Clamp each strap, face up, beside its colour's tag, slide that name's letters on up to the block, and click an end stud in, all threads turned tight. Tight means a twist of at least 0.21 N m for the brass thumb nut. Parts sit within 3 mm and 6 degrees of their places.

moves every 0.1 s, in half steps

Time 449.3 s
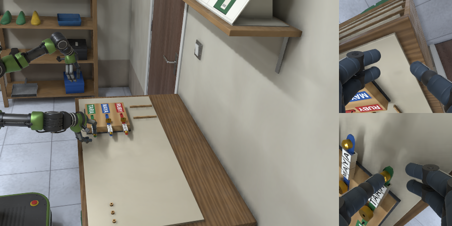C531 R426726561537584540443554438024t500480646i512520646m488521647e312675513 L383709673520597487525508596035t500526646i512474647m488475646e297677618

R504478507477506515500t500511497
R505482509470508519500
R508486510464510522500t500499499
R511488512457512526500t500491501
R515488515450516530500t500490501
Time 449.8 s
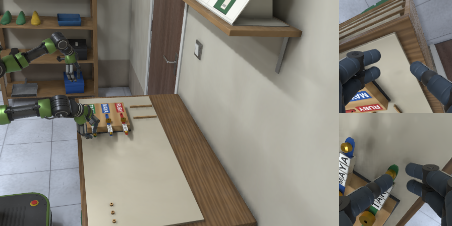C531 R428724563526595519434531432017t500487644i512520646m488521647e320677512 L383709673520597487525508596035t500526646i512474647m488475646e297677618

R518490515445518533500t500492501
R517498511450518533500t500496501
R514506508460514527500
R506516503475508516500
R498520501
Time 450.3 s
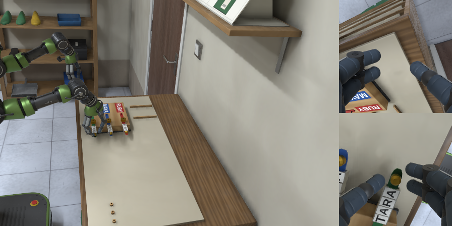C531 R431724565505599485424494435025t500479645i512520646m488521647e339677520 L383709673520597487525508596035t500526646i512474647m488475646e297677618

hold
hold
hold
R500500500
hold
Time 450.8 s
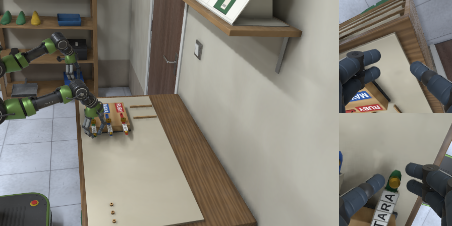C531 R430726564504598483424492435025t500479646i512520646m488521647e340677520 L383709673520597487525508596035t500526646i512474647m488475646e297677618

hold
hold
Rt500505500i500494500m500494499
Ri500490500
Rt500505500i500496500m500494499
